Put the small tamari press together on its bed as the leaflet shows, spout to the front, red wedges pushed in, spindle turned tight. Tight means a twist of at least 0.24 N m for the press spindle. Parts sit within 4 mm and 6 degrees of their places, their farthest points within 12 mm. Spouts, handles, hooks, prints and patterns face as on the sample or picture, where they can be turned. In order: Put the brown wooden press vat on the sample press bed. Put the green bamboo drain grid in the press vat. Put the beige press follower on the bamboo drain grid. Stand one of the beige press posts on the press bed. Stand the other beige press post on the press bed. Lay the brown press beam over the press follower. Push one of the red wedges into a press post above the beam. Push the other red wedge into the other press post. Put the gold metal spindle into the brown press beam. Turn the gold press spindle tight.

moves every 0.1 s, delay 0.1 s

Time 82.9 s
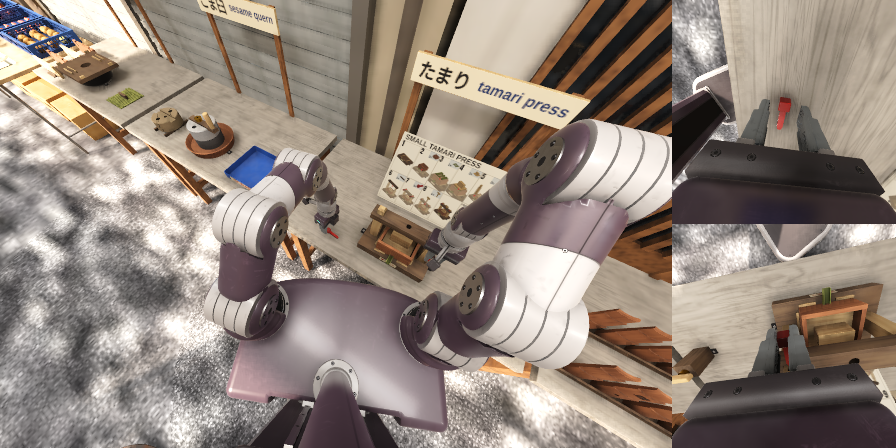C561 R574666311500600500416500555017e564543288 L492711362500600500562500578040e480592332

R502500506 L500516500
R503500505 L500510499
R502499503 L499504499
R501499502
hold
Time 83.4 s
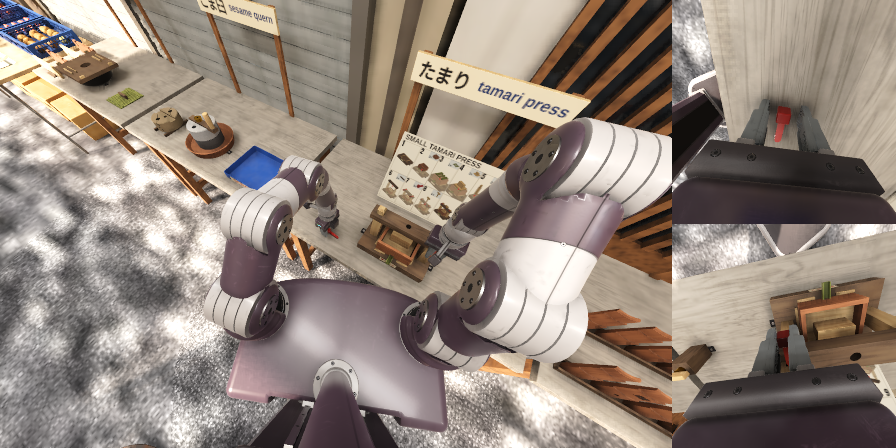C561 R576666314500600500416500555017e565544290 L492716363500600501562499578040e480597333

R500499500
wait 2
R499499499500500499540 L500499499500500500460
R499499499500500499540
R499499499500500500540
R500499499500500500537
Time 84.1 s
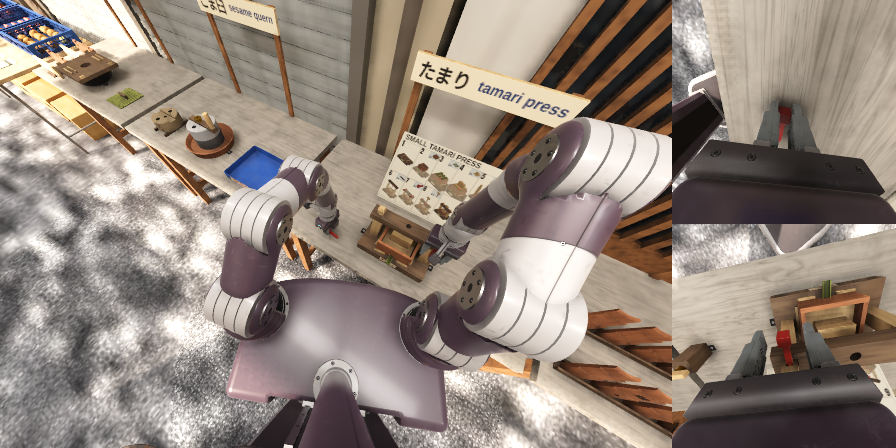C561 R576666314500600500416500555058e565544290 L492716362500600501562499578017e480597332

hold
hold
hold
hold
R501498503500509500500
R503496507501520500500
